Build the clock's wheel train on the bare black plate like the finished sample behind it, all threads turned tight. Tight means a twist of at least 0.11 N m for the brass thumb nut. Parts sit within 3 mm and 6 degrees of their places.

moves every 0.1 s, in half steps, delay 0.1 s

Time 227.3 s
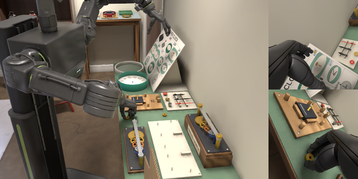C529 R490668495500600500582500557015t513523605i520551606m505551606r492534555l483533550e474595411 L528593568500600500405500532081t513510603i518411604m503410605r489410602l476412586e443560615

Rt501508499i500497499
R499496499i500497499r500500497l500500498
R499478499t500505499
R499458499r499500498l500501499
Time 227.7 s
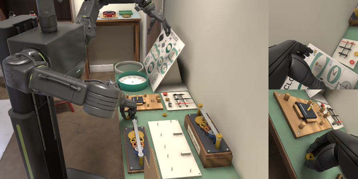C529 R491668494500600500582500557014t513525605i520551606m505552605r492534553l482533548e474595411 L528593568500600500405500532081t513510603i518411604m503410605r489410602l476412586e443560615

R497436497500498500500
R500424492500494500500
R502420480500480500500e485418469
R507422469500466500500
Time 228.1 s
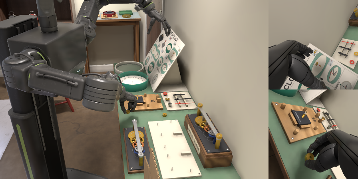C529 R491657494500600500581500559014t512525605i520551606m505552605r491534552l482534547e474588409 L528593569500600500405500532081t513510603i518411604m503410605r489410602l476412586e443560615

R510438460500456500500t502506499l500500499
R511456456501452501500i499496499r500500499
R511476453501450501500
R511488453501450501500t501506498r500501499e471422490
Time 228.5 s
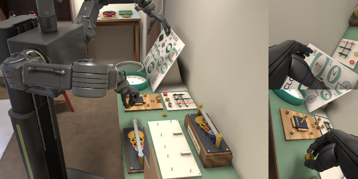C529 R492648487500600500564500577014t513525605i520551606m505552605r491534551l482534546e469574402 L528593568500600500405500532081t513510603i518411604m503410605r489410602l476412586e443560615

R511494453500450500500e478420507
R514496453500452500500e482444502
R515496454500452497500e482500475
R514498456501452499500e481554450
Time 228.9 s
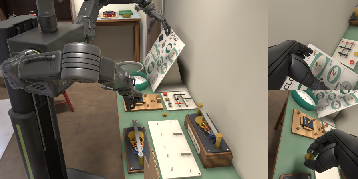C529 R495647480499600500539501592014t513525604i520551606m505552605r491535550l482534546e464562401 L528593569500600500405500532081t513510603i518411604m503410605r489410602l476412586e443560615

R511500456501450499500
R507500454501448501500
R507502457501452501500
R507504463500458500500
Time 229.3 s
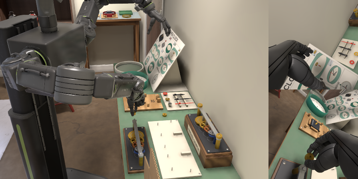C529 R497647472500600500512500599014t513525604i520551606m505552605r491535550l482534546e461572392 L528593568500600500405500532081t513510603i518411604m503410605r489410602l476412586e443560615

R503508476500472500500
R501510487
R498508496
hold
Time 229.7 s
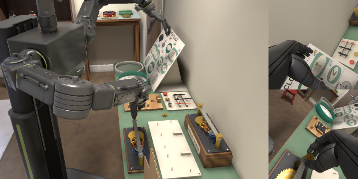C529 R498648468499600500497500600014t513525604i520551606m505552605r491535550l482534546e459580389 L528593568500600500405500532081t513510603i518411604m503410605r489410602l476412586e443560615

hold
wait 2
R499500499500500503500
R499502499500500508500
R499506499
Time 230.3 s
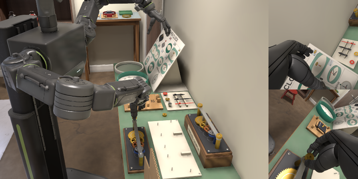C529 R498649468499600500497500600014t513525604i520551606m505552605r491535550l482534546e460581389 L528593568500600500405500532081t513510603i518411604m503410605r489410602l476412586e443560615

R499510499
R499514499
R497512497
hold
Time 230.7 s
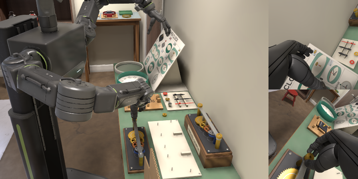C529 R498651468496600500497500600014t513525604i520551606m505552605r491535550l482534546e460582390 L528593568500600500405500532081t513510603i518411604m503410605r489410602l476412586e443560615

hold
hold
R497500500500516500500t501510497i499493497m500496499r500500499e497486497
R497500500500532500500t501511497r500501498l500501498
R499500499500546500500
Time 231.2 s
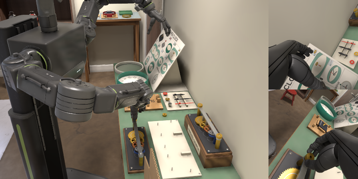C529 R498651468496600500501500600013t512526604i520550605m505552605r491535550l482534546e460583390 L528593568500600500405500532081t513510603i518411604m503410605r489410602l476412586e443560615

R497500497500550500500i498494498r500501498e493448502
R499498499501550499500t503511497m500496499l500500499
R499500499501550499500e499436516
R499500499500550500500e501444517
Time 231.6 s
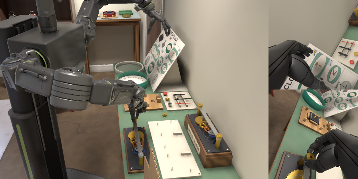C529 R498651468496600501529500596013t512526604i520550605m505552605r491536548l481535543e459575390 L528593568500600500405500532081t513510603i518411604m503410605r489410602l476412586e443560615

R497500497500548500500t502508498i499495499m500497499e499468510
R499502501500534500500t500503500i500498500m500499500
R500504506t499500500i500500499m500501500
R501504514500504500500t500499500i500501500
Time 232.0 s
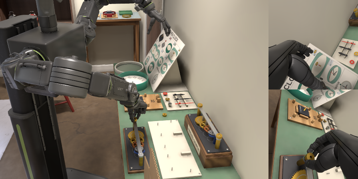C529 R498651468497600502551500586014t512525605i520550606m505552605r491536548l481535543e459568392 L528593569500600500405500532081t513510603i518411604m503410605r489410602l476412586e443560615

R499504524499496499500t500502500i499500500m500499500
R501500531500494497500t501502499i500501500m500501500
R504500537498492496500t501503499i500502500m500503500
R510500536498492496500t503501498i500510500m500509500r500499502l500500501
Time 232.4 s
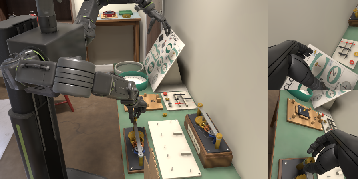C529 R499652472497600502551500586025t510515606i520551605m505552605r491536548l481535543e461568394 L528592568500600500405500532081t513510603i518411604m503410605r489410602l476412586e443560615

R517500535498490496500t502510498i500505500m500503500r500499504l500500502
R522500529498492496500t499508498i500508500m500506500l500499503
R523498519498492496500t496502499i500510500m500510500r500500503
R520498505500492497500t494494499i500512500m500512500l501498503
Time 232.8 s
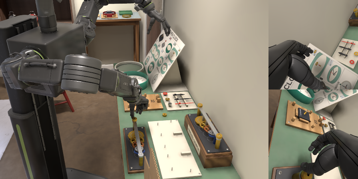C529 R501652477499600500546500589031t516517604i520560605m505560605r491535551l481534546e465569398 L528593569500600500405500532081t513510603i518411604m503410605r489410602l476412586e443560615

R510498493501490499500t496490500r500500502l501499503
R502498483501490499500t497490500l501500503e495502493
R495500476500490500500t496490500
R489500474500492500500t497487500r500500501
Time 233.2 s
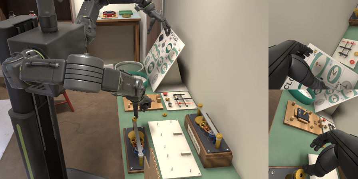C529 R504652477500600500542500591041t513516603i520570605m505570605r492535554l482533549e465569399 L528593569500600500405500532081t513510603i518411604m503410605r489410602l476412586e443560615

R482502472500492500500t498484500
R477502478500492500500t501482501r500499501
R473502488500492500500t505484500
R476498499500492500500t505494500
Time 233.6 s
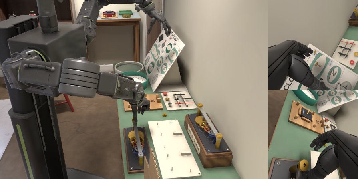C529 R501652473500600500537500593056t509502604i520570605m505570605r492535555l482533550e463570395 L528593568500600500405500532081t513510603i518411604m503410605r489410602l476412586e443560615

R482500511500492500500t503506501r500499501
R488500519500492500500t501509501
R492500523500492500500
R498498523500490500500t500506500
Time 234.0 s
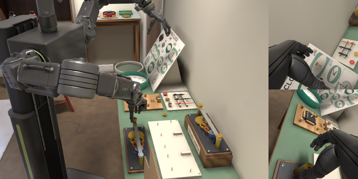C529 R499652475500600500533500594056t513502604i520570605m505570605r492533556l482533550e463570395 L528593568500600500405500532081t513510603i518411604m503410605r489410602l476412586e443560615

R504498523500490500500t500509500
R509498519500490500500t499511500
R515498514500492500500t497513500
R517498505500492500500t494513500
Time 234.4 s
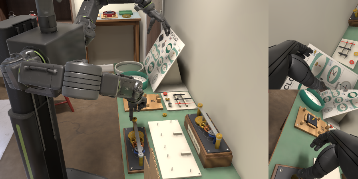C529 R499652478500600500528500596054t519503604i520570605m505570605r492533556l482533550e465572397 L528592568500600500405500532081t513510603i518411604m503410605r489410602l476412586e443560615

R515498492501490499500t491510500
R511500483501490499500t489506500
R502500474501490499500t492500500
R495500473500492500500t495496500
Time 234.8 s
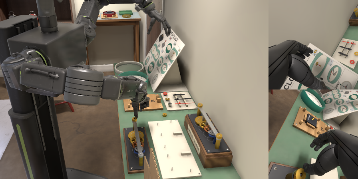C529 R502652477500600500523500597040t512518604i520570605m505570605r492533556l482533550e465576396 L529593569500600500405500532081t513510603i518411604m503410605r489410602l476412586e443560615

R488500475500492500500t498493500
R481500479500492500500t501490501
R478500485500492500500t504488501e490498488
R476500494500492500500t507488501
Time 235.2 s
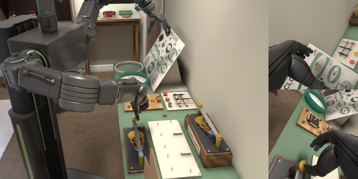C529 R501652474500600500518500598043t504515604i520570605m505570605r492533556l482533550e463578393 L528593569500600500405500532081t513510603i518411604m503410605r489410602l476412586e443560615

R476500505500492500500t510491501
R481498515500492500500t510495500
R488498522500492500500t507499500
R495498523500492500500t504502500
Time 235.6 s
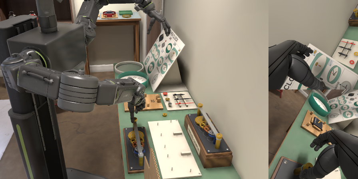C529 R497652475500600500513500599055t514502604i520570605m505570605r492533556l482533550e462578393 L528592568500600500405500532081t513510603i518411604m503410605r489410602l476412586e443560615

R501500523500492500500t501504500
R506500520500492500500t498506500
R509498514500490500500t496507500
R513498507500490500500t494508501
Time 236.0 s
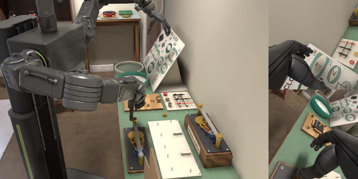C529 R498652478500600500509500600055t520503604i520570605m505570605r492533556l482533550e464579395 L528592568500600500405500532081t513510603i518411604m503410605r489410602l476412586e443560615

R515498495500490500500t493508501
R514500485501492499500t489507500
R510500477501490499500t486504500
R503502473501490499500t485498500
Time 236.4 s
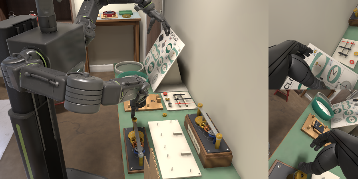C529 R499652478500600500504500600042t521516604i520570605m505570605r492533556l482533550e465581396 L528593569500600500405500532081t513510603i518411604m503410605r489410602l476412586e443560615

R496502469500490500500t487492500
R488502472500492500500t491487500
R482502478500492500500t496483500
R478500488t501483500
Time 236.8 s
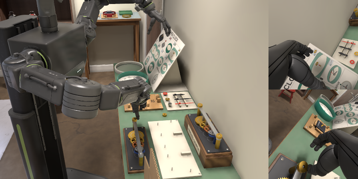C529 R499652474500600500499500600041t504516603i520570605m505570605r492533556l482533550e463583393 L528593569500600500405500532081t513510603i518411604m503410605r489410602l476412586e443560615

R477500501t505488500
R481498512t507494501
R488498519t507503501e509490511
R495498523t506506501e515488519
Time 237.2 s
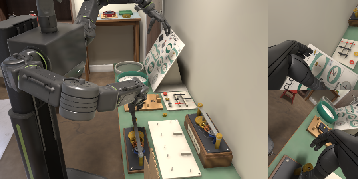C529 R496652474500600500497500600058t508500604i520570605m505570605r492533556l482533550e462583392 L528592568500600500405500532081t513510603i518411604m503410605r489410602l476412586e443560615

R499498524t505510501e516494521
R505498524t502512501
R511498518t498514500
R516500509t495514500
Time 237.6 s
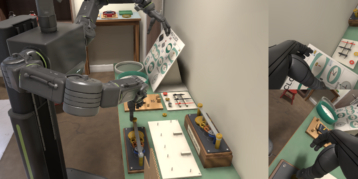C529 R496652478500600500497500600056t519502605i520570605m505570605r492533556l482533550e464582395 L528592568500600500405500532081t513510603i518411604m503410605r489410602l476412586e443560615

R518500498t492511499
R517502488
R512500478t491502500
R503500473t493497500
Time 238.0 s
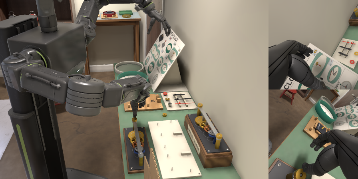C529 R499652478500600500497500600040t515518603i520570605m505570605r492533556l482533550e465583396 L528593569500600500405500532081t513510603i518411604m503410605r489410602l476412586e443560615

R496500472t494493501
R495500479t497489501
Rt501485501
Rt504484501
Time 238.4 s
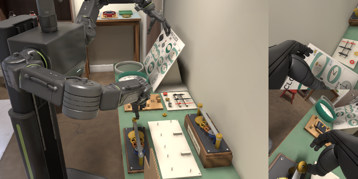C529 R500652475500600500497500600040t505518603i520570605m505570605r492533556l482533550e464584394 L528593569500600500405500532081t513510603i518411604m503410605r489410602l476412586e443560615

Rt507486501
Rt508491501
Rt506496500
Rt503502500
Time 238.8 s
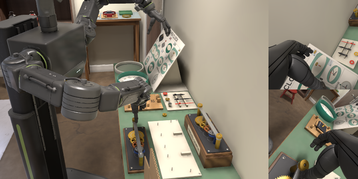C529 R499652474500600500497500600056t512502605i520570605m505570605r492533556l482533550e463584393 L528592568500600500405500532081t513510603i518411604m503410605r489410602l476412586e443560615

R496500499t500505500
R491500495t499506500
R486498492t499507500
R481498496t500507500
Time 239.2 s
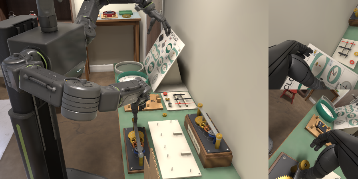C529 R499652474500600500497500600054t512504604i520570605m505570605r492533556l482533550e463584393 L528593568500600500405500532081t513510603i518411604m503410605r489410602l476412586e443560615

R480498504t501506500
R482498513t503506500
R487498520t503507500
R492498526t503509501e515488519
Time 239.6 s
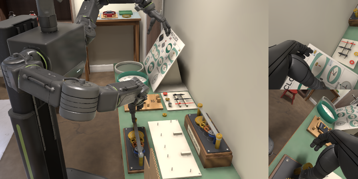C529 R496652474500600500497500600054t512503604i520570605m505570605r492533556l482533550e462583392 L528593568500600500405500532081t513510603i518411604m503410605r489410602l476412586e443560615

R500498527t501511501e516492521
R508498524t499512500
R513500518t496510500
R516500506t494505499
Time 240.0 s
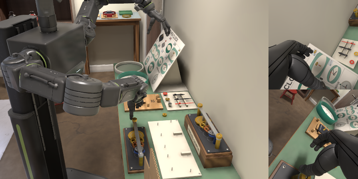C529 R496652478500600500497500600045t517512605i520570605m505570605r492533556l482533550e465582395 L528592569500600500405500532081t513510603i518411604m503410605r489410602l476412586e443560615

R515500495t497497500
R511498485t499494500
R506498479t500493500
R503498473t499490500
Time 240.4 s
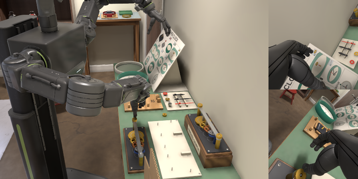C529 R499652478500600500497500600041t514517604i520570605m505570605r492533556l482533550e465583396 L528593569500600500405500532081t513510603i518411604m503410605r489410602l476412586e443560615

R497500470t499487500
R490500472t499483501
R484500477t501478501
R478500482t505474501
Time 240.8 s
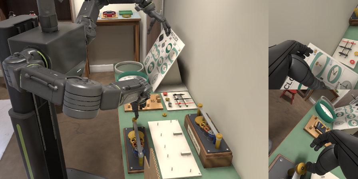C529 R499652475500600500497500600035t507522603i520570605m505570605r492533556l482533550e464584394 L529593569500600500405500532081t513510603i518411604m503410605r489410602l476412586e443560615

R477502492t509474500
R478502507t514483499
R485498519t504501500
R494498527t499510501
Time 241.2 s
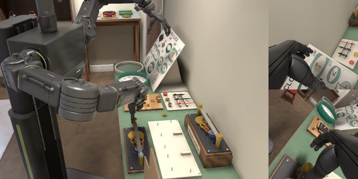C529 R496652474500600500497500600063t515495603i520570605m505570605r492533556l482533550e462583392 L528592568500600500405500532081t513510603i518411604m503410605r489410602l476412586e443560615

R500498527t497512501e516494521
R506500520t498509501e515494519
R512498514t495511501
R516500506t493512500
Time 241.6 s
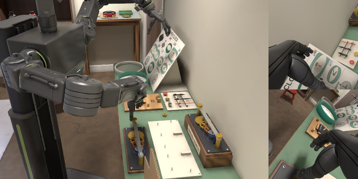C529 R496652478500600500497500600056t519502604i520570605m505570605r492533556l482533550e464582395 L528592568500600500405500532081t513510603i518411604m503410605r489410602l476412586e443560615

R517498499t491510500
R515500495t489508499
Rt487503499
Rt491499499
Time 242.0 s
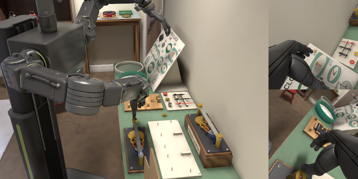C529 R499652479500600500497500600043t513515604i520570605m505570605r492533556l482533550e466582396 L528593569500600500405500532081t513510603i518411604m503410605r489410602l476412586e443560615

Rt498496500
Rt503494501
Rt505494501
R497498497t506493501
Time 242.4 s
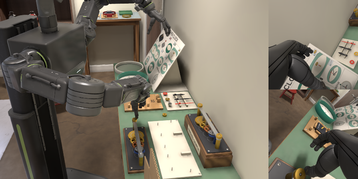C529 R499652478500600500497500600045t508513604i520570605m505570605r492533556l482533550e466583396 L528593569500600500405500532081t513510603i518411604m503410605r489410602l476412586e443560615

R500500492t507493501
R499500486t507492500
R499500483t507491500
R498500479t507488500
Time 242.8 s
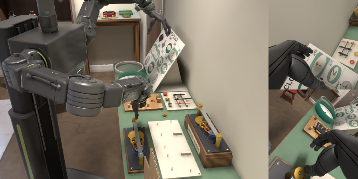C529 R500652478500600500496500600043t510515604i520570605m505570605r492533556l482533550e465583396 L528593569500600500405500532081t513510603i518411604m503410605r489410602l476412586e443560615

R496500477t507485500
R497498497500500500500t508482500
Rt509479500
Rt511480500
